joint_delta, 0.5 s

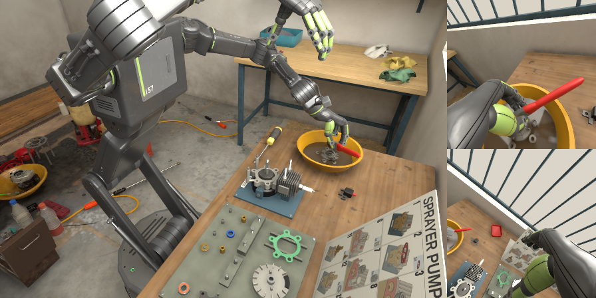R joints 121 13 -80 81 -97 98 -113, 496 7 1285, 0 0 -100, 100 0 0, 96, tips 15 -12 123, 21 106 124, 4 106 125, -13 107 122, -28 104 102. L joints 64 49 -79 93 32 -65 107, 603 272 893, 27 -27 -92, -72 -69 0, 7, tips 13 -40 123, 22 -61 124, 4 -62 125, -11 -43 56, -22 -42 51. Torso joints 449. Base. Camera 662 -599 1476, -40 69 -60, 87 49 -2

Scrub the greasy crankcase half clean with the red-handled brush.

L488497498501486504512493t503465480i498520491m501519490r500500500l501500500 B500500500
